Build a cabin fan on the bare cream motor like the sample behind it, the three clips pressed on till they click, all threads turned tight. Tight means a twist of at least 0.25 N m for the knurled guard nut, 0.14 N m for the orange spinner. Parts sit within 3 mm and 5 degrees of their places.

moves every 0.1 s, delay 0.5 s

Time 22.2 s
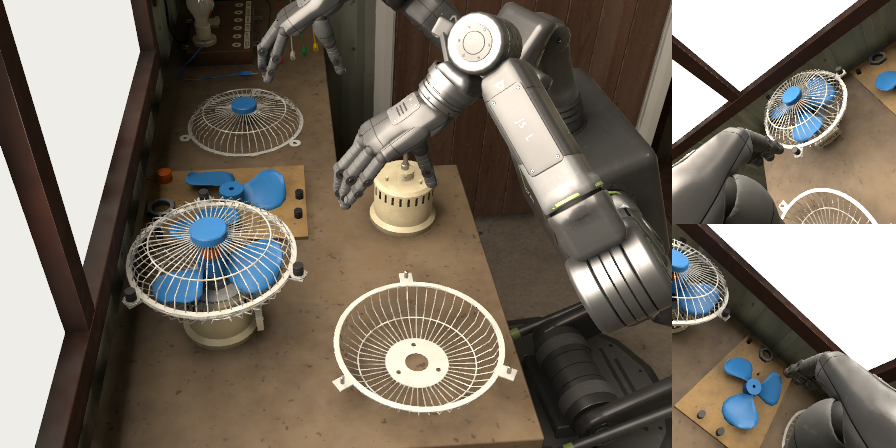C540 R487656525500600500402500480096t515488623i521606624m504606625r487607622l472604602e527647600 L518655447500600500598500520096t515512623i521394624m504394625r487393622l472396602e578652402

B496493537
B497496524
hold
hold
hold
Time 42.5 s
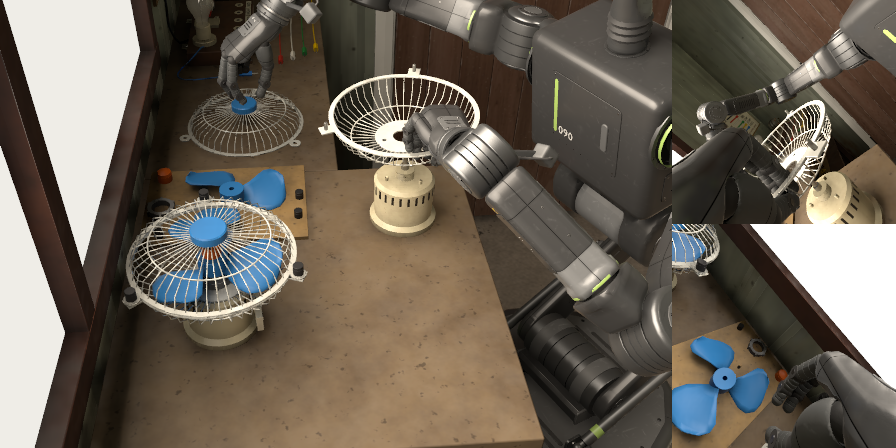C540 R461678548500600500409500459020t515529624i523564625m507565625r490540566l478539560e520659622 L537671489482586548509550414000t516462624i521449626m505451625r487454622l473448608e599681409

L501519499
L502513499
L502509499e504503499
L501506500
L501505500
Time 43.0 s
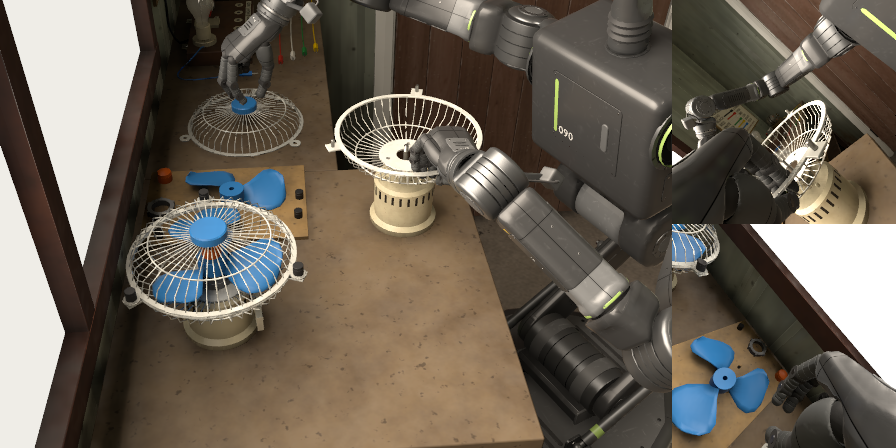C540 R461678548500600500409500459020t515529624i523564625m507565625r490540566l478539560e520659622 L539682490478586547509549413000t516462624i521449626m505451625r488453622l473448608e604688408

L502504500
L503503500500499500500
L503502501500498500500
L502501500500499500500
L500501499500501500500r501504498
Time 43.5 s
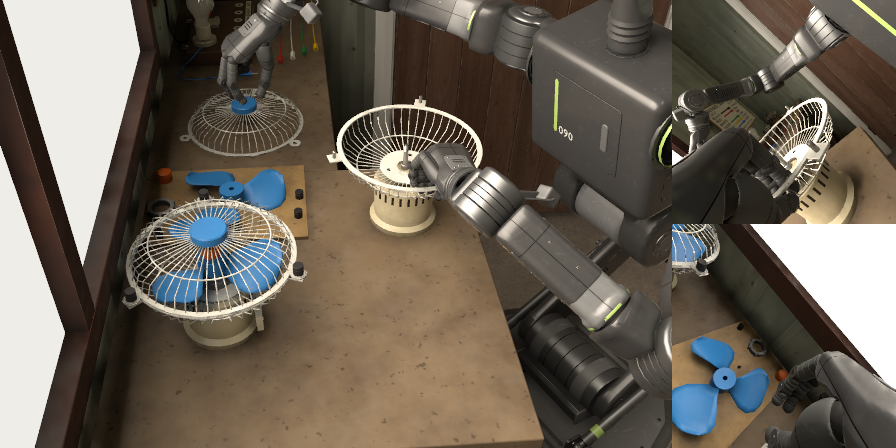C540 R461678548500600500409500459020t515529624i523564625m507565625r490540566l478539560e519659622 L539688490478586547509549414000t516462624i522450626m504451625r488453622l473448608e606691407

L498501498500503500500
L498501499500504500500
L500500500500501500500
L502500501500498500500
L503501501
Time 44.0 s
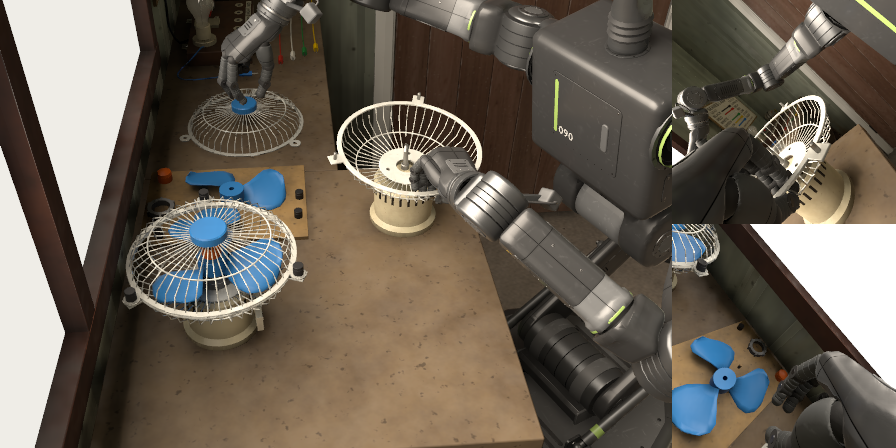C540 R461678548500600500409500459020t515529624i523564625m507565625r490540566l478539560e519659622 L539690490478586546510549414000t516462624i522450626m504451625r488454621l473448608e608692407

hold
hold
hold
L501495501497500498500
L500491502493499496500
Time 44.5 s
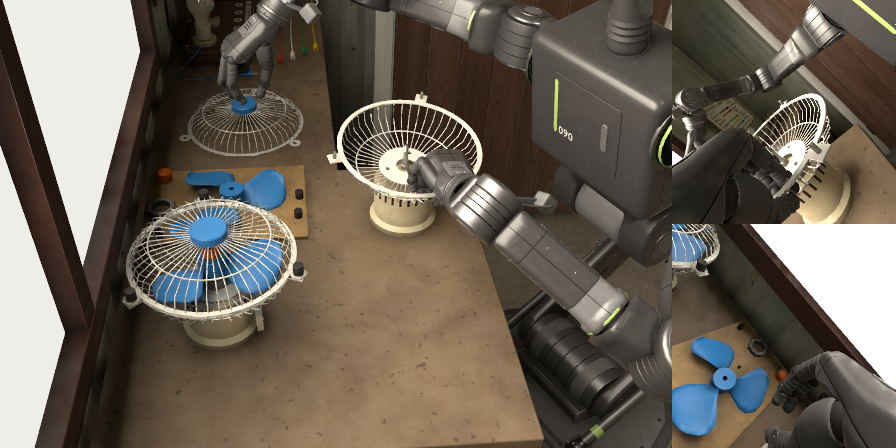C540 R461678548500600500409500459020t515529624i523564625m507565625r490540566l478539560e519659622 L539690490478586547509549414000t516462624i522450626m504451625r488454621l473448608e607693408

L500488503491498495500
L500488502491498495500t501463479i496527485m500507496r500503498
L501488501494499496500
L502489499
L502492498
hold
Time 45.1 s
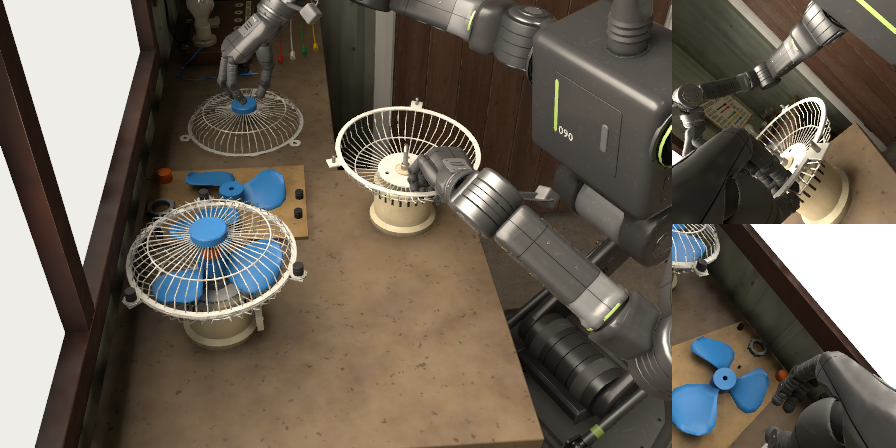C540 R461678548500600500409500459020t515529624i523564625m507565625r490540566l478539560e519659622 L539689490480588543511546412000t516462624i522449626m504451625r488454621l473448608e605690408

hold
hold
L502502497504500501500
L502507497507500502500
L502510495509500503500
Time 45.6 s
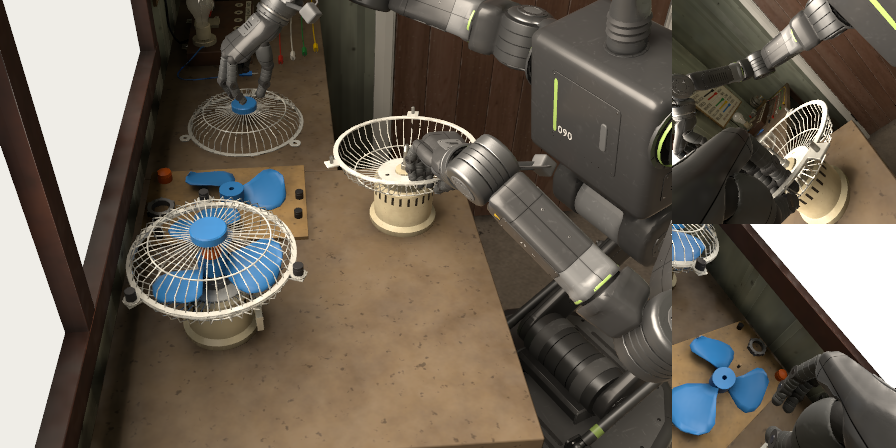C540 R461678548500600500409500459020t515529624i523564625m507565625r490540566l478539560e519659622 L539685491485593534515537408000t515462623i521449626m503451625r487453621l473448608e601683408

L502509494508500503500
L502506495506500502500
L502503497
L502501497
L502501497t502464480i496528484
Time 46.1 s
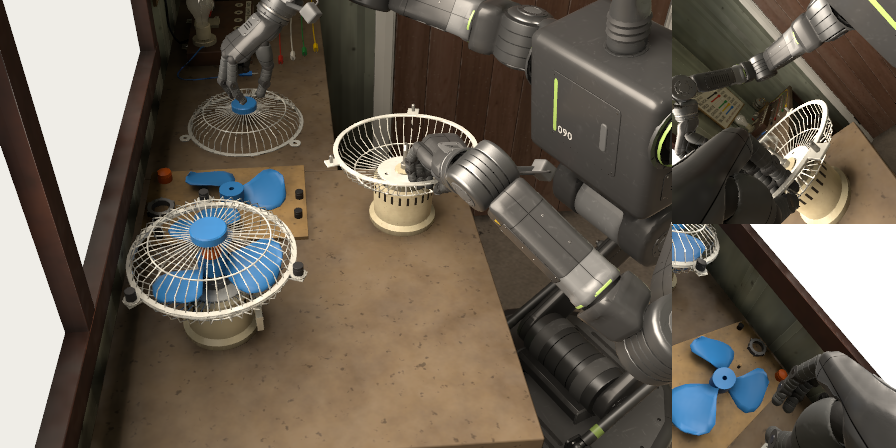C540 R461678548500600500409500459020t515529624i523564625m507565625r490540566l478539560e519659622 L539687491484591538514540410000t515462624i521449626m503451625r487453621l473448608e602686408

L502502497
Le501498499
hold
hold
hold
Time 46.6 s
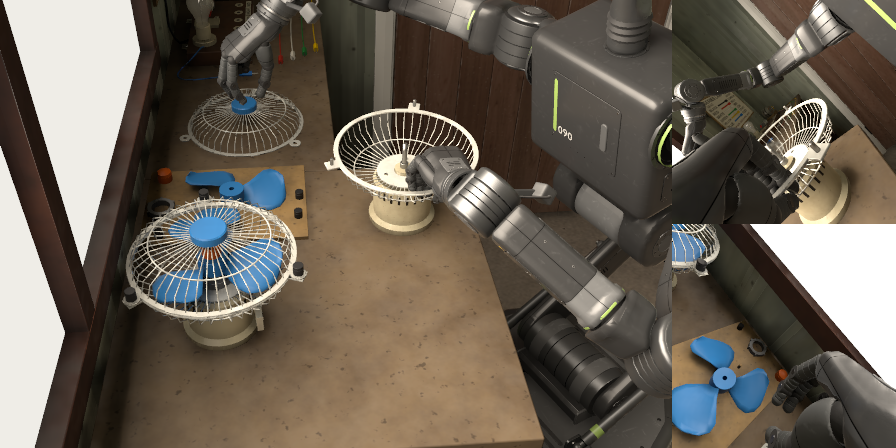C540 R461678548500600500409500459020t515529624i523564625m507565625r490540566l478539560e519659622 L539690491482587545513548413000t515462623i521449626m503451625r487453621l473448608e606692408

L502499498
L501498499
L501498501
L500499500
L501500500
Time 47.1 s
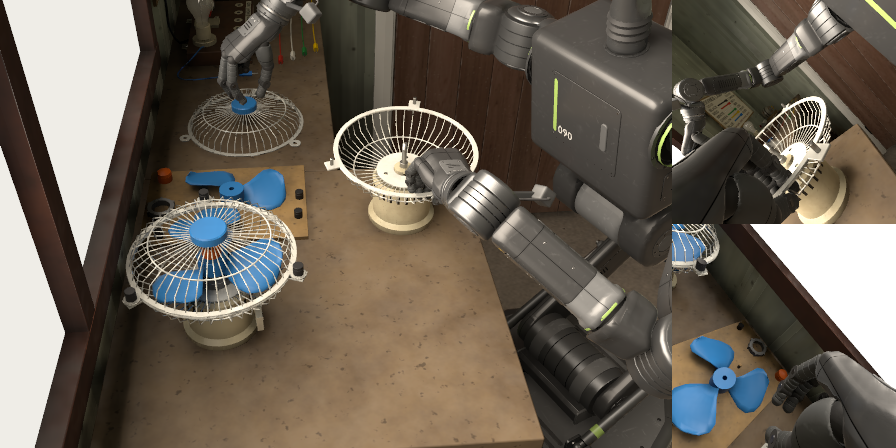C540 R461678548500600500409500459020t515529624i523564625m507565625r490540566l478539560e519659622 L539691491482587545513548413000t515461623i521449626m503451625r487453621l473448608e606691408

hold
Lt501464480i496529483
hold
L501499499
hold
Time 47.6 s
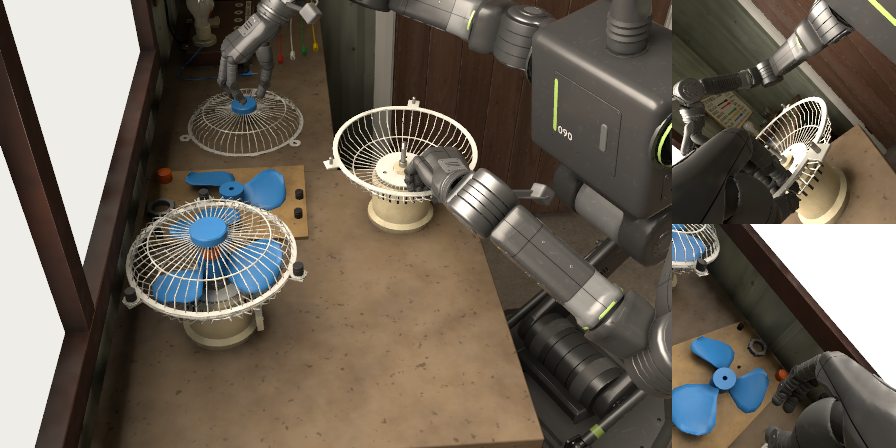C540 R461678548500600500409500459020t515529624i523564625m507565625r490540566l478539560e519659622 L538691491482587545513548413000t515462624i521449626m503451625r487453621l473448608e605691408

hold
L501498500499501500500
L501497500498501499500
L501496501497500498500
L501495501496500498500
L501496501497500499500
L502498501499499499500
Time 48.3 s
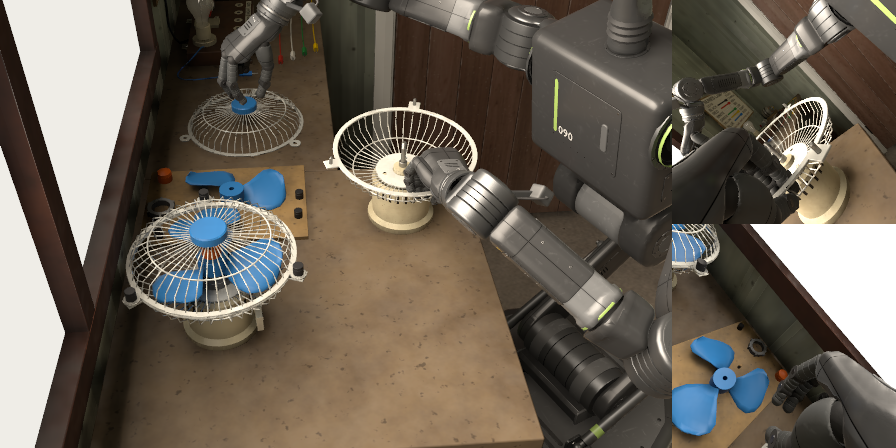C540 R461678548500600500409500459020t515529624i523564625m507565625r490540566l478539560e519659622 L538691491482587545513548413000t515462624i521450626m503451625r487453621l473448608e605692408

L502500500
L501501499500501500500
hold
L501501499
hold
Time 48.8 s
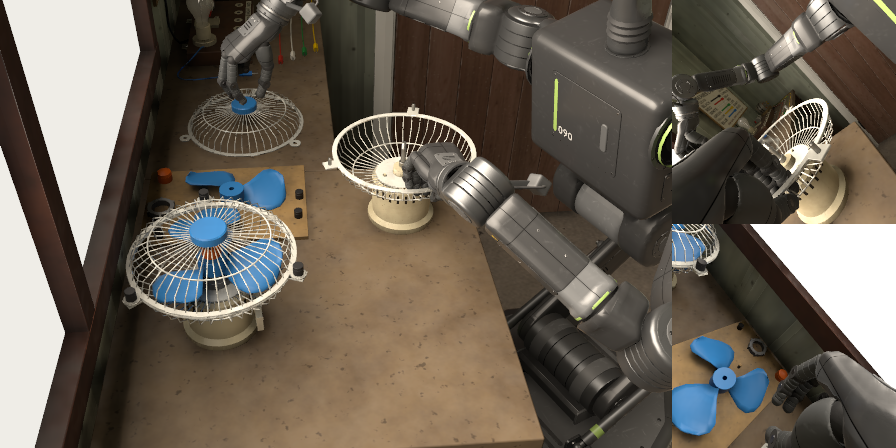C540 R461678548500600500409500459020t515529624i523564625m507565625r490540566l478539560e519659622 L538690492484590541514543411000t515462624i521450626m503451625r487453621l473448608e602688409

Li497530483m502507497r501503499
hold
hold
R492505491500503501500 Lt499480492i499516493m500504498r500502499
R481513482499506502500 Lt501500500i501500500m499500499r500500499
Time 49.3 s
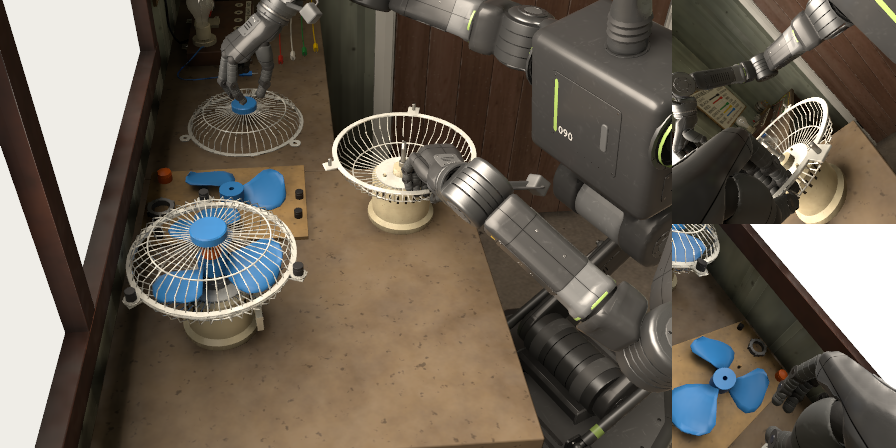C540 R461678548500600500409500459020t515529624i523564625m507565625r490540566l478539560e519659622 L538691492485590541514543411000t515462624i521450626m503451625r487453621l473448608e602689409

R472524474499508503500 L501500500t500501500i501499500m499499499r500499500l500499500
R468531471499510503500 Lt501501499i502499500m499498499r500498500l500498500
R467536469499511504500 Lt500501500i500498500m500498500r500498500l500497500
R466537469499511504500e485510466 Lt500502500i500498500m500497500r500497500l500496500
R466537469499511505500e485510461 Lt500508500i500487500m500489500r500491500l499493500
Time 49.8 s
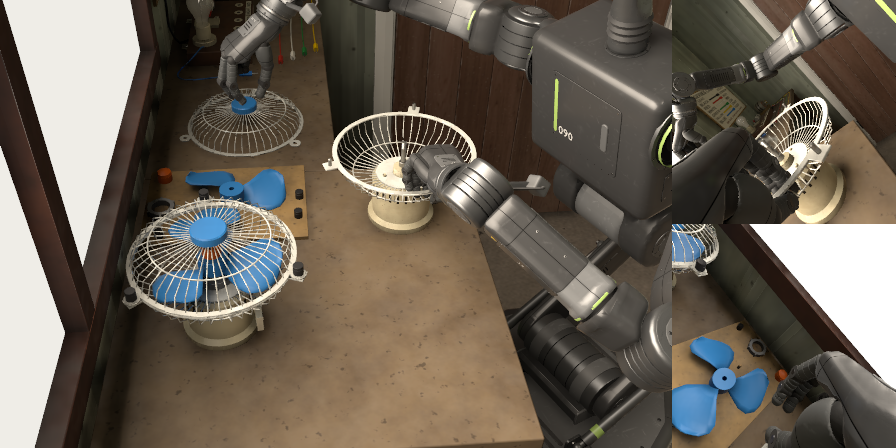C540 R460678547499600500408499460020t515529624i523564625m507565625r490540566l478539560e519659621 L538691492485590541514543411000t515462624i520450626m505451625r487453622l473448608e602689409

R466535469499511505500e486511457 Lt500512500i500486499m500485500r500486500l499489501
R467533469499510505500 Lt500508500r501489500l499490501
R468529471499509504500 Lt500502501i500495500r500490500l500491500
R475519479499507503500 Li500499500l501495500
R483509488500504502500 Lr500496500
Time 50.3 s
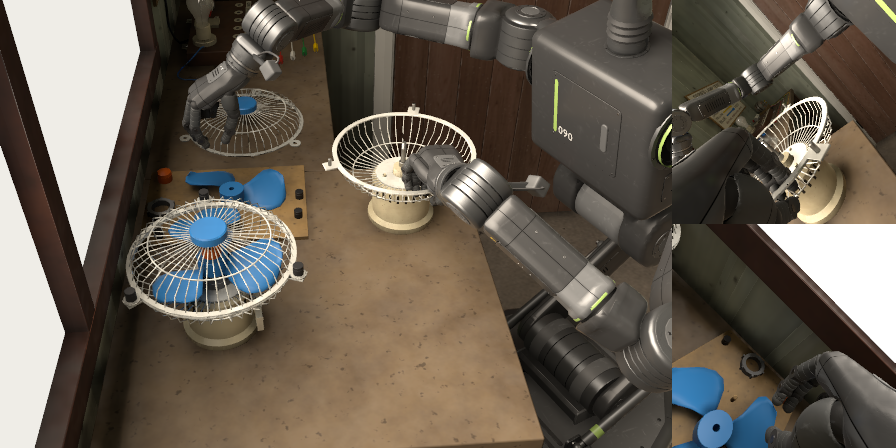C540 R444694533495600499403495476020t515529624i523564625m507565625r490540566l478539560e511663606 L538691492485590541514543411003t515465624i521446626m504448625r487450621l473445608e602689409

R492501496500502502500
hold
hold
hold
hold
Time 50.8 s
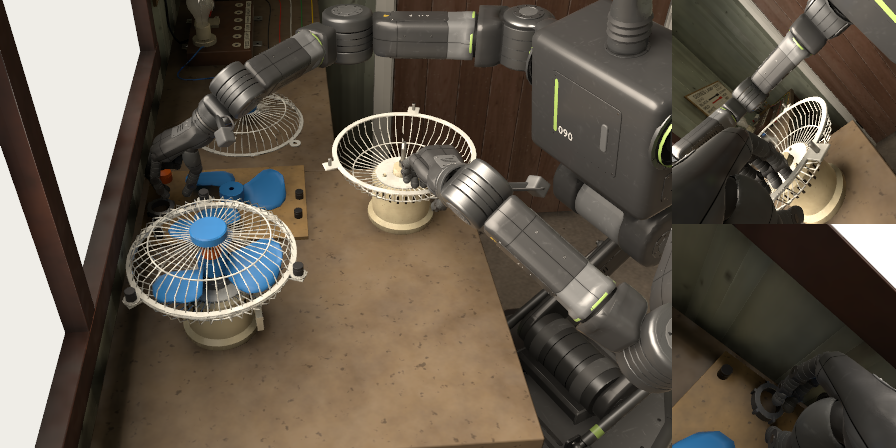C540 R427710519489599499401489492020t515529624i523564625m507565625r490540566l478539560e505669585 L538691492485590541514543411026t515474625i521433625m504433625r487434621l472431609e602689409

hold
hold
L502499499
hold
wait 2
R501504501
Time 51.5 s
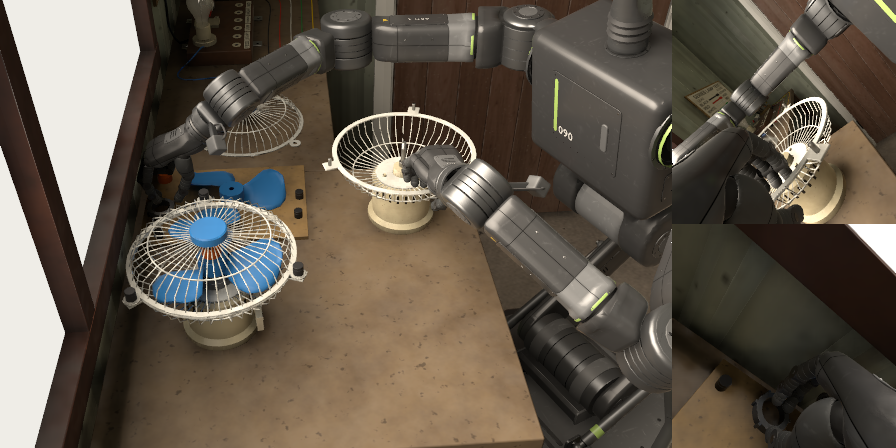C540 R425711518487599499401487493020t515529624i523564625m507565625r490540566l478539560e505670583 L538691492485590541514543411025t515473625i521433625m504433625r488432621l473431609e603689409

R502509501
R502511501
R502508500
R503505500500500499500
R505502500500500498500
R508499501500500497500
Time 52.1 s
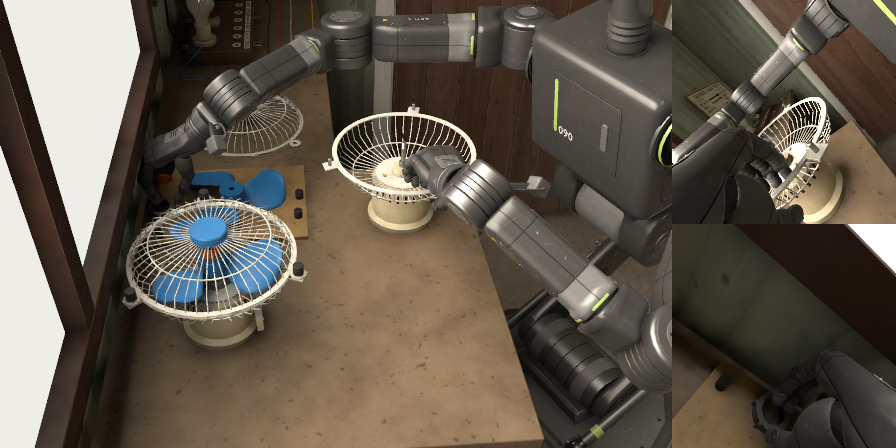C540 R425711518487599499401487493020t515529624i523564625m507565625r490540566l478539560e505670583 L538691492485590541514543411025t515473625i521433625m504433625r488432621l473431609e603689409

R511498501501500495500
R513497501501500494500
R514497500500500494500
R513498501500500495500
R511498501500500496500
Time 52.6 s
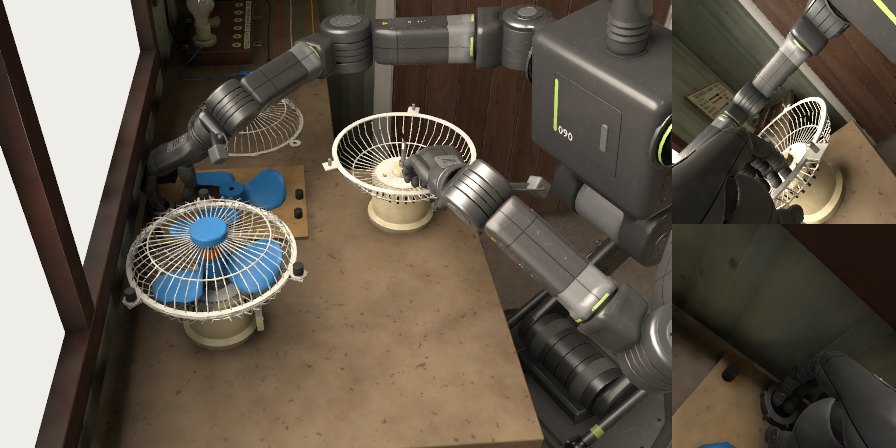C540 R426716518489599499401489493020t515529624i523564625m507565625r490540566l478539560e505672583 L538691492485590541514543411025t515473625i521433625m504433625r488432621l473431609e603689409

hold
R503498500500500499500
hold
hold
R500494500t500494500i500506500m500505500e499494497
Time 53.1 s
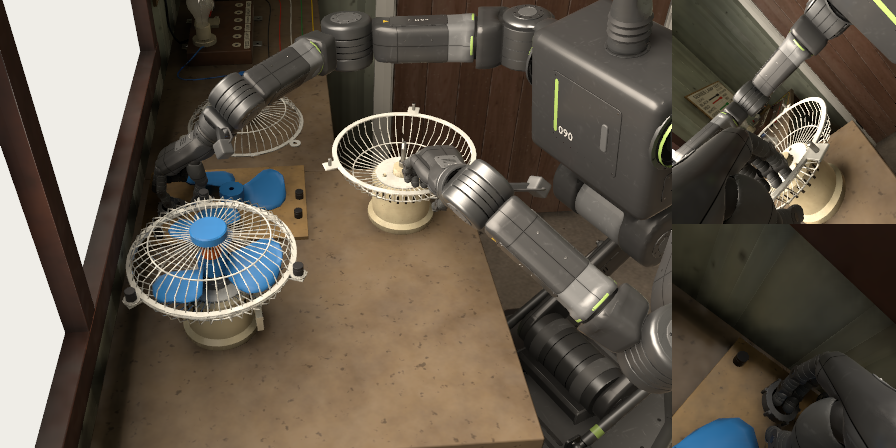C540 R432715518498600500400498493020t515529624i523564625m507565625r490540566l478539560e505671584 L538691492485590541514543411025t515473625i521433625m504433625r488432621l473431609e603689409

R498491500t500489500i500512500m500511500
R495490500t500484500i500516500m500516500 L501499500
R495494500t500487500i500513500m500513500
R495496499
R495498499
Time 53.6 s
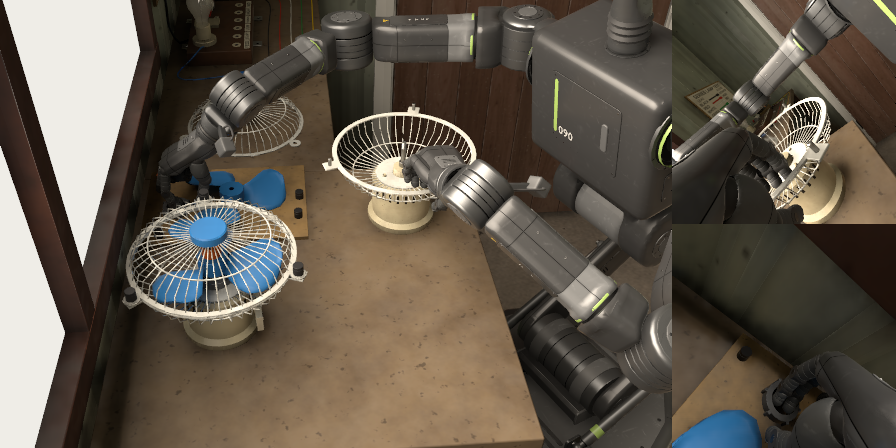C540 R433715518500600500400500493020t515529624i523564625m507565625r490540566l478539560e505671585 L538691492485590541514543411025t515473625i521433625m504433625r488432621l473431609e603689409

R495498499
R496498500
R497499500
R497499500
R498500500
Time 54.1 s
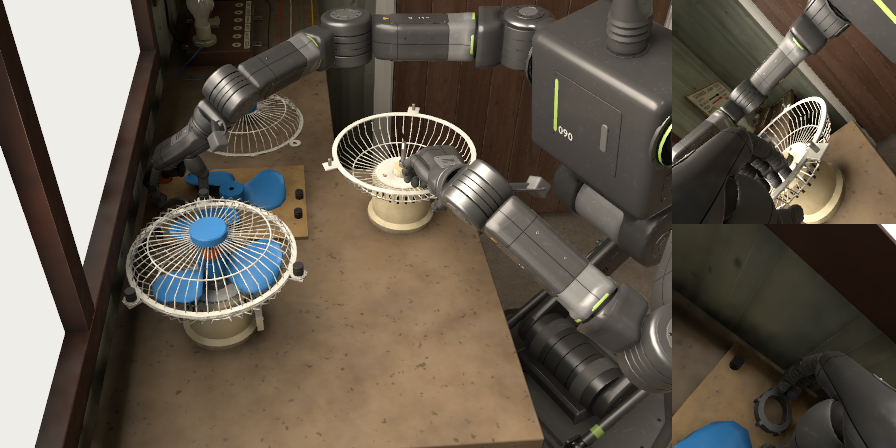C540 R431713518500600500400500493055t515512625i523582625m507582625r490540566l478539560e505669583 L538691492485590541514543411025t515473625i521433625m504433625r488432621l473431609e603689409

R499501499
R500504500
R501506500
R501507501
R501506501
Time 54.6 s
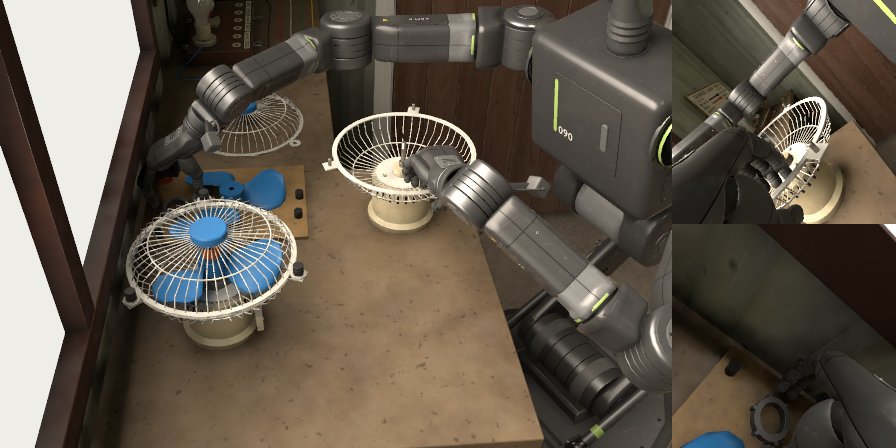C540 R428713518500600500400500493056t515511625i523582625m507582625r490540566l478539560e505669581 L538691492485590541514543411025t515473625i521433625m504433625r488432621l473431609e603689409

R501503500
hold
hold
Rt500506500i500495500m500495500
hold
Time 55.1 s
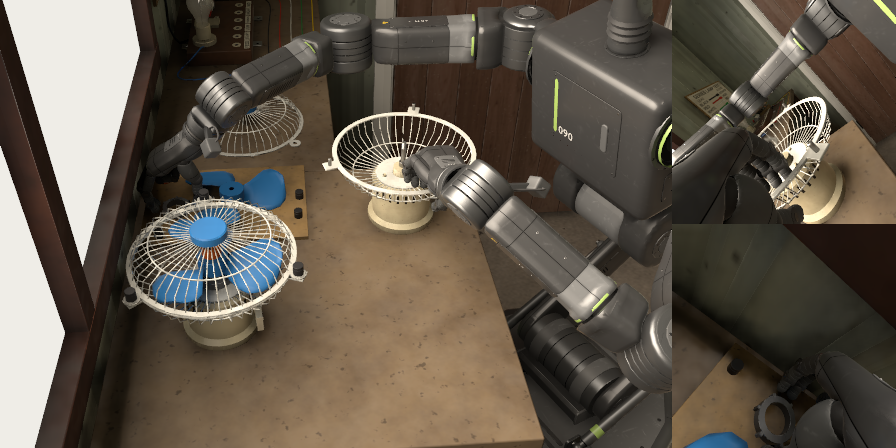C540 R428716518500600500400500493056t515511625i523582625m507582625r490540566l478539560e505670580 L538691492485590541514543411025t515473625i521433625m504433625r488432621l473431609e603689409

Ri500495500m500495500
Rt500505500i500495500m500495500
Rm500495500
Rt500499500i500496500m500498500
Rt500504499i500499500
Rt501512498i500497500m500496499r500500497l501500498
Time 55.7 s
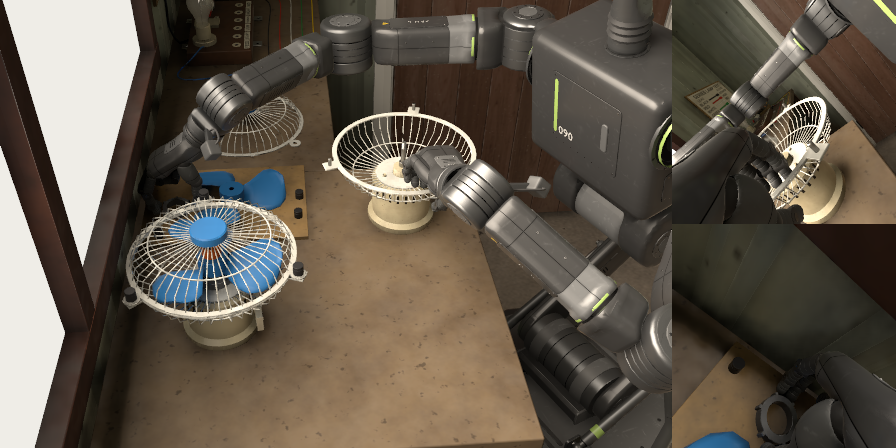C540 R428716518500600500400500493049t515515625i523579625m507579625r490540566l478539560e505670580 L538691492485590541514543411025t515473625i521433625m504433625r488432621l473431609e603689409

Rt501519497i500495499m499493498
Rt501518497i499493499m499492498r500500497l501501497
R501496501t501518497i499491499m499490498r500500497
R502491501t501517497r500500497l501500498
R505484500500494500500r500500497l500500498
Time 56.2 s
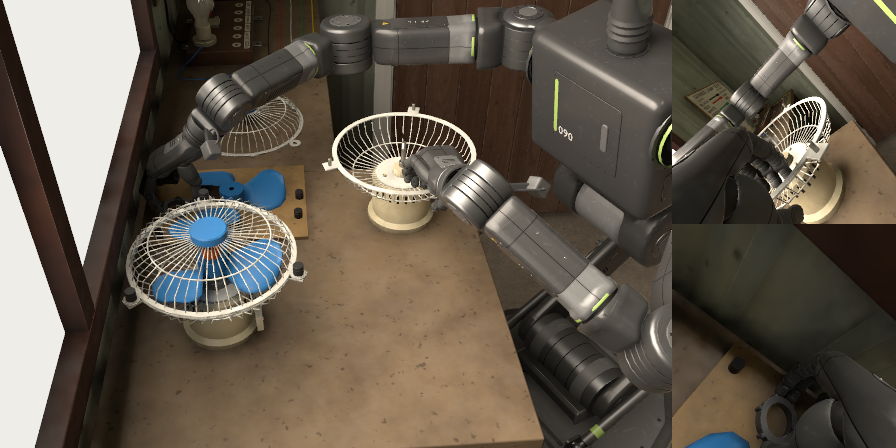C540 R428716518500600500400500493045t515515625i523575625m507575626r490540566l478539560e505670580 L538691492485590541514543411025t515473625i521433625m504433625r488432621l473431609e603689409

R512479499500485500500m500491497r500500497l500500498
R521475500500476500500
R528472500500470500500r500501497l500501498
R532471500500466500500e505492529
R535471500500464500500
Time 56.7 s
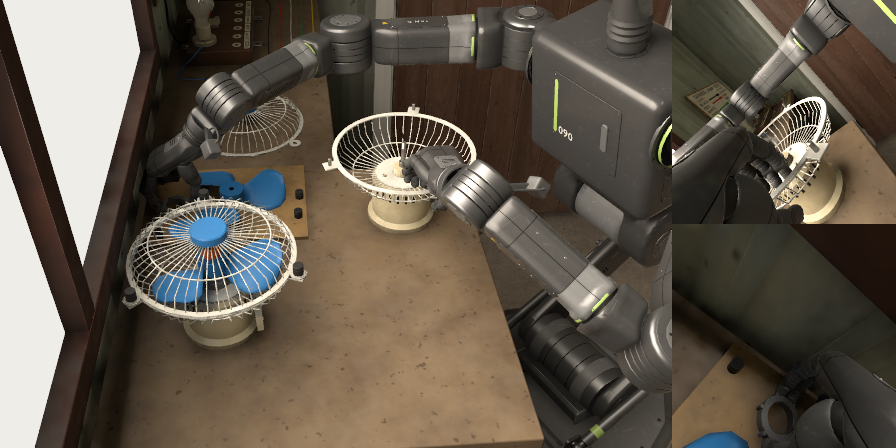C540 R428715518500600500400500493041t515518624i523575625m506575626r490540562l479540556e505670580 L538691492485590541514543411025t515473625i521433625m504433625r488432621l473431609e603689409

R537473500500464500500i500492498r500501498l500501498
R538474499500464499500
R538476499500464499500
R538476499500464499500m499491498r500502499 L501499500
R539477499500464499500
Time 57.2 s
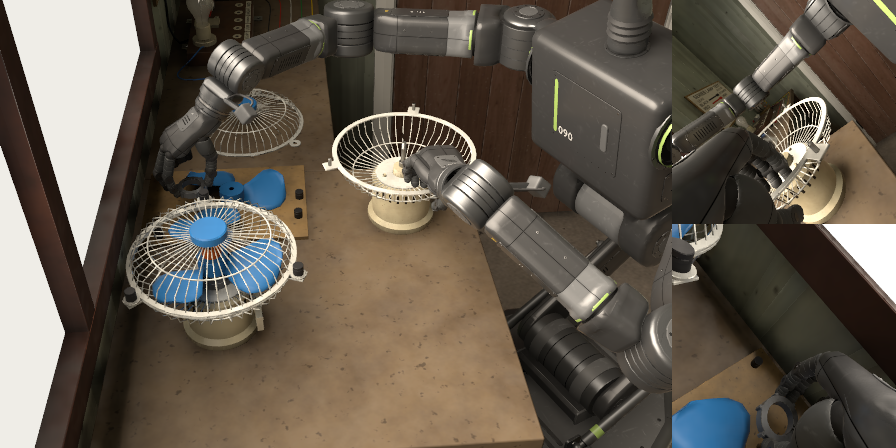C540 R438704518500600500411500454041t515518624i523574626m507575625r490541558l478541553e506667592 L538691492485590541514543411025t515473625i521433625m504433625r488432621l473431609e603689409

R540477499500464499500e500495500
R540478499500464499500e499494497
R541479499500464500500
R541480498500464500500
R541480498500464499500
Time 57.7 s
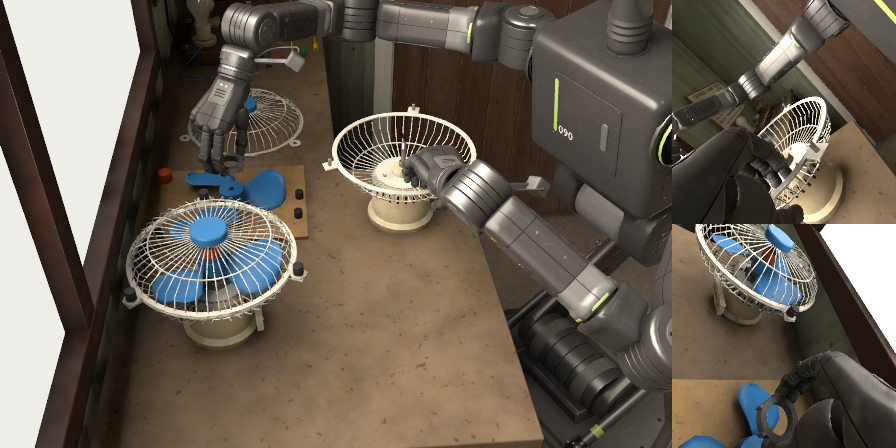C540 R456692518499600500454500411041t515518624i523574625m507575625r490542556l478542551e509666601 L538691492485590541514543411025t515473625i521433625m504433625r488432621l473431609e603689409

R541481499501464499500
R542482499501464499500
R543482499501464499500e496493481
R543483498500464499500e496492479
R543484498500464499500
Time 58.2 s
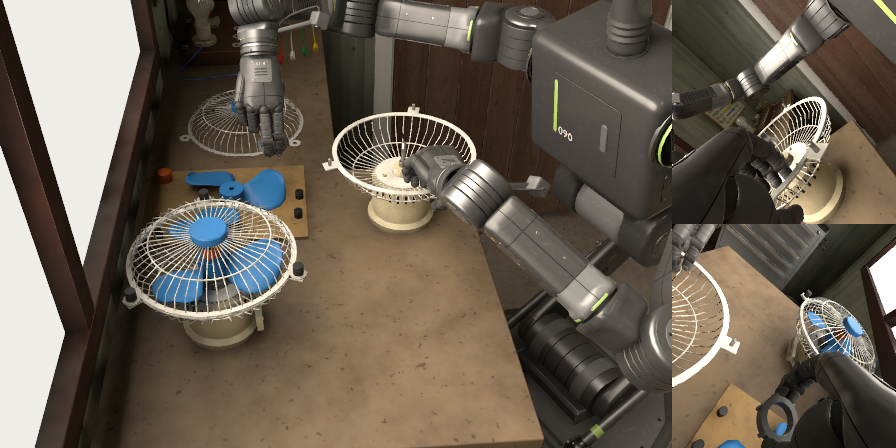C540 R475681517499600500514500401041t515518624i523574625m507575625r490543556l478542551e508664600 L538691492485590541514543411025t515473625i521433625m504433625r488432621l473431609e602689409

R543485499501465500500
R543487499501465500500e498488479
R544489499501464500500e499486479
R543493500501464499500e500486481
R544497499500464499500e500490478
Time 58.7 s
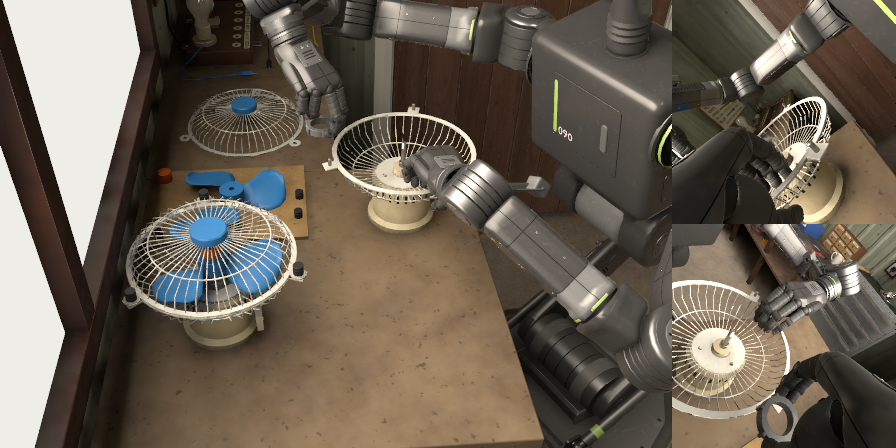C540 R495673517500600499569500428041t515518624i523574625m507575625r490543556l478542551e507661592 L538691492485590541514543411025t515473625i521433625m504433625r488432621l473431609e602689409

R539504499500467499500e501490483
R530514500500471500500e500496485
R517523500501474500500e500499488
R504530500501475499500e500499490
R497531500500481499500e501495497
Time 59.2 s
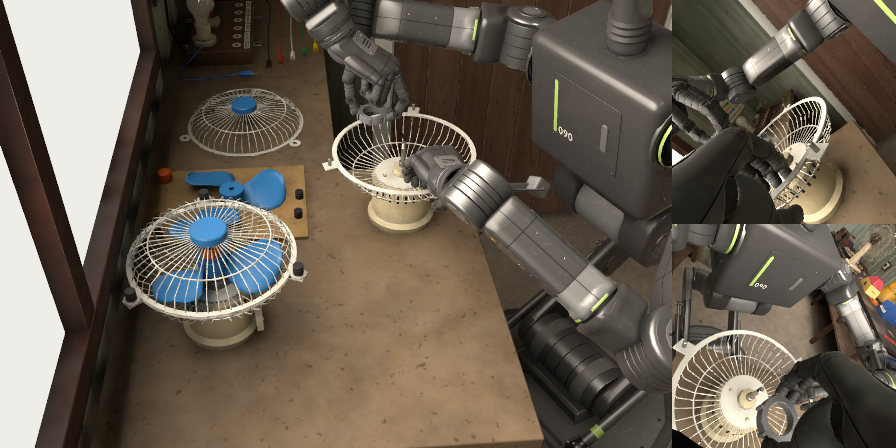C540 R516667516500600500598500482041t515518624i523574625m507575625r490543556l478542551e506656582 L538691492485590541514543411025t515473625i521433625m504433625r488432621l473431609e603689409

R497531501500490500500e501495505
R499528502e500500506
R501525501e499506504
R501518500
R501508500
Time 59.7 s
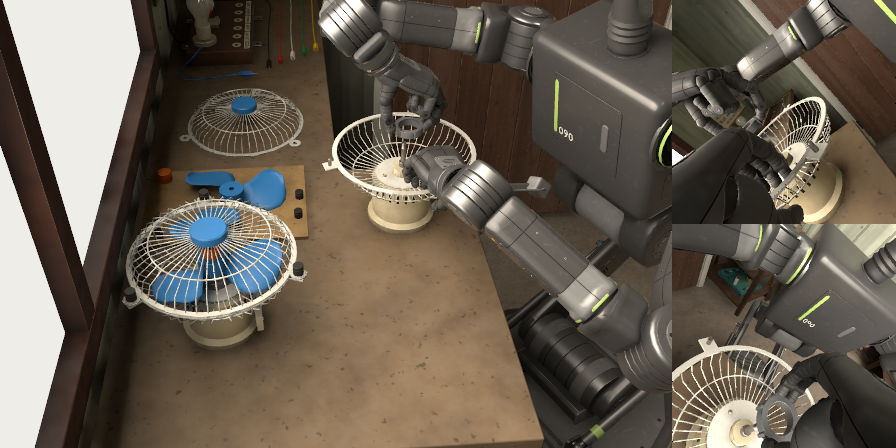C540 R528675516500600500595500532041t515518624i523574625m507575625r490543556l478542551e506653575 L538691492485590541514543411025t515473625i521433625m504433625r488432621l473431609e603689409

hold
hold
hold
Re501494501
Re503483501
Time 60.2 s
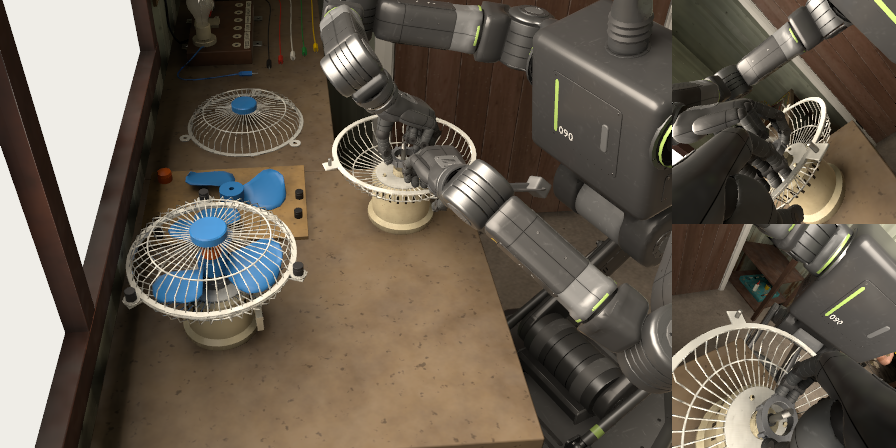C540 R527689516500600501591500541041t515518624i523574625m507575625r490543556l478542551e506654577 L538691492485590541514543411025t515473625i521433625m504433625r488432621l473431609e603689409

Re506471502
Re508467503
Re509468501 Le500500500
Re510470499
Re512468498
Re513469496
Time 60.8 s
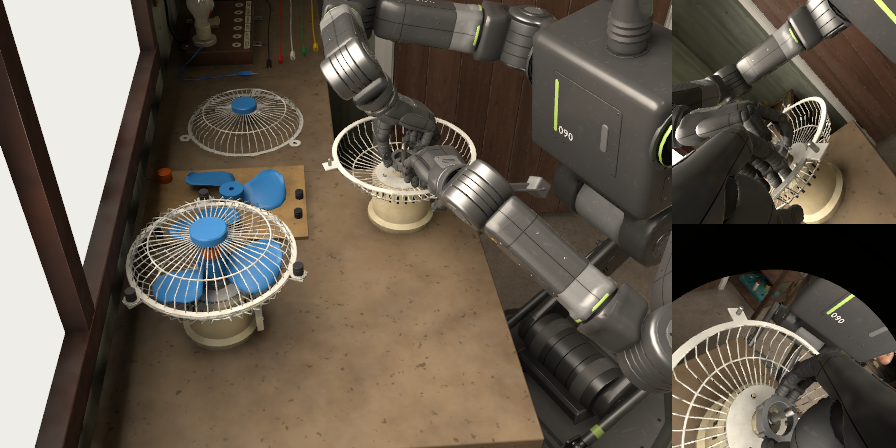C540 R528690516500600500591500540041t515518624i523574625m507575625r490543556l478542551e506651577 L538691492485590541514543411025t515473625i521433625m504433625r488432621l473431609e603689409

Re515468494
Re514473493
Re511480495
hold
hold
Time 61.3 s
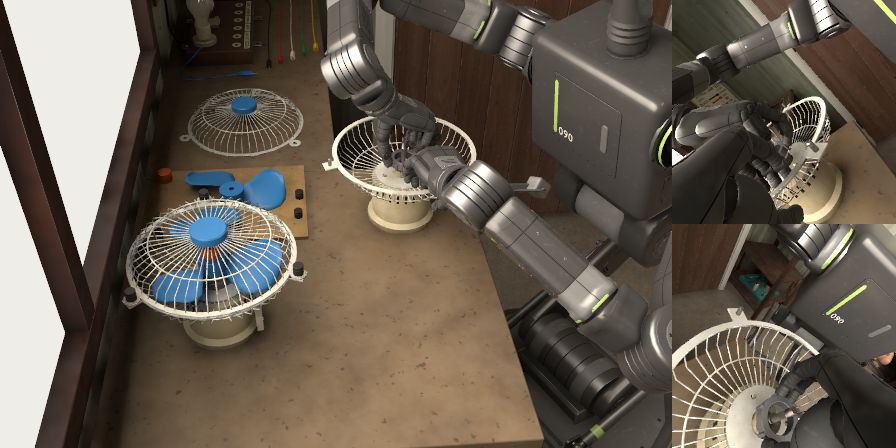C540 R528690516500600500591500540041t515518624i523574625m507575625r490543556l478542551e511636578 L538691492485590541514543411025t515473625i521433625m504433625r488432621l473431609e602689409

hold
R500500501
R500502502
R500504502e496507501
R501504502500500499500e495509501
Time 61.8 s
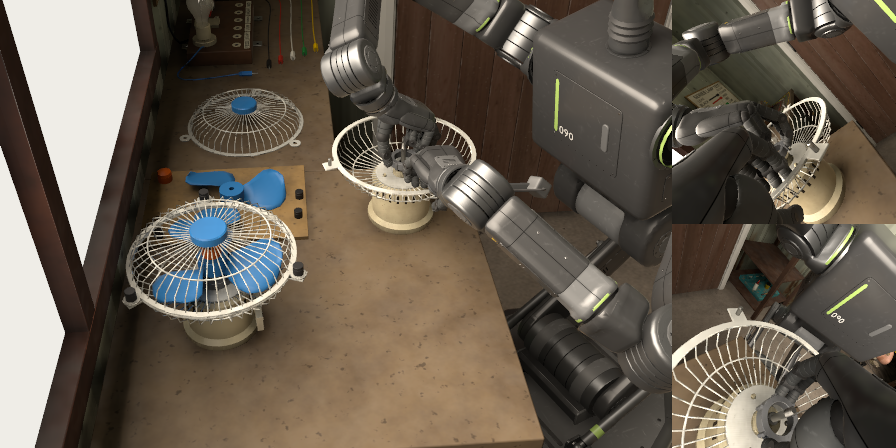C540 R528690516500600500592500540041t515518624i523574625m507575625r490543556l478542551e517624575 L538691492485590541514543411025t515473625i521433625m504433625r488432621l473431609e603689409

R501503502e494511501
R500502501e495509501
R501502501e495509501
R501501500e495510500
R501503501e495510500
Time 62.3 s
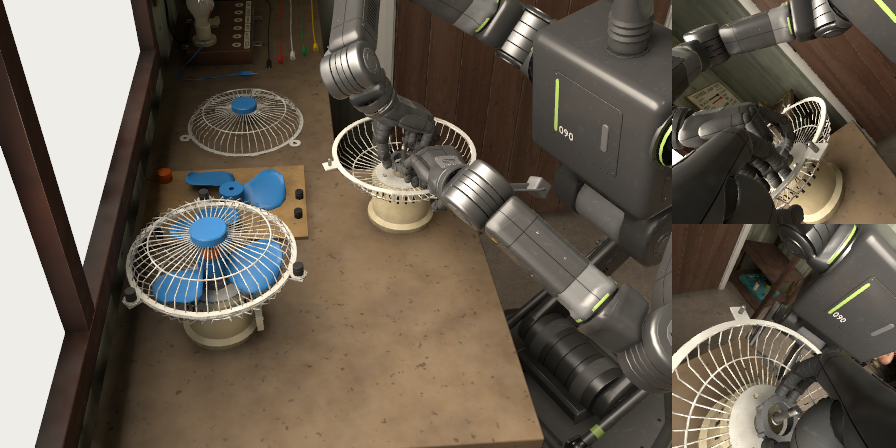C540 R527691516500600500591500540041t515518624i523574625m507575625r490543556l478542551e516625576 L538691492485590541514543411025t515473625i521433625m504433625r488432621l473431609e603689409

R500503500t502518497i501493499m498490497e496508500
R501502500e498504499
Re499502499
hold
hold
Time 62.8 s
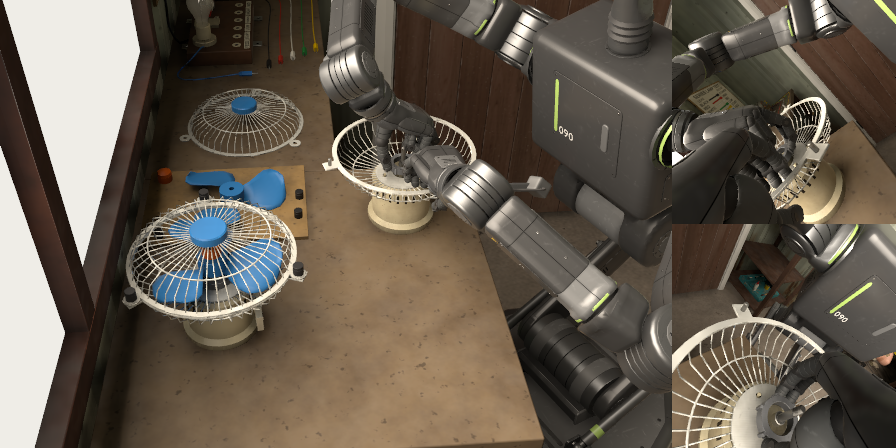C540 R527693517501600500591499540041t515518624i523574625m507575625r490543556l478542551e514630577 L538691492485590541514543411025t515473625i521433625m504433625r488432621l473431609e603689409

hold
hold
R501500500500523500500e496511520
R501500500500546500500e494521539
R501500501500559500500
R501500501500560500500t499518497i500492499e505515553
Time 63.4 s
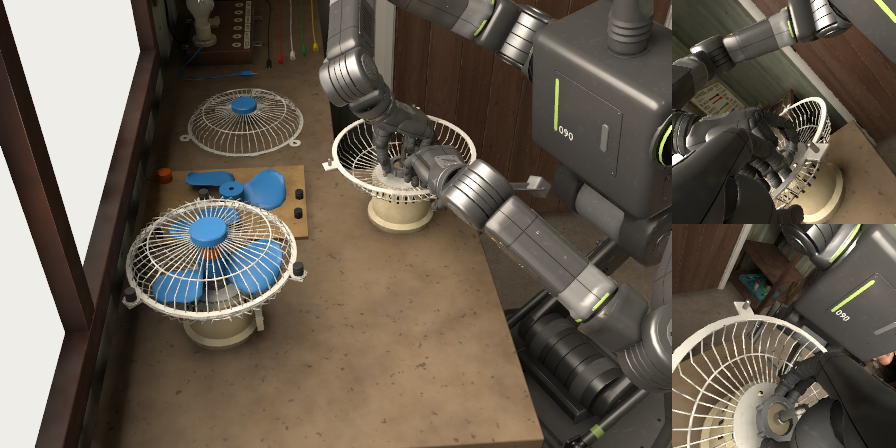C540 R527694517501600500591499540042t516518625i524574625m506575625r490543556l478542551e513631577 L538691492485590541514543411025t515473625i521433625m504433625r488432621l473431609e603689409

R501500500500560500500
R501500500500560500500
R500500500500559500500e522493545
R500500500499557500500
R500500500499551500500e524480526
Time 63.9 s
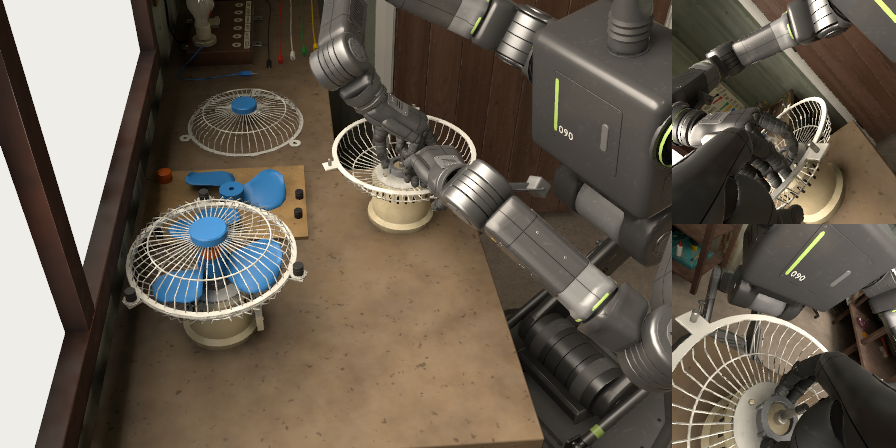C540 R527694517501600500598499482042t516518625i524575625m506575625r490543556l478542551e512637590 L538691492485590541514543411025t515473625i521433625m504433625r488432621l473431609e603689409

R500500500499546500500
R500500500500542500500
R500500500500539500500e518470498
R500500500500537500500e512478494
R500500500500535500500e503489492
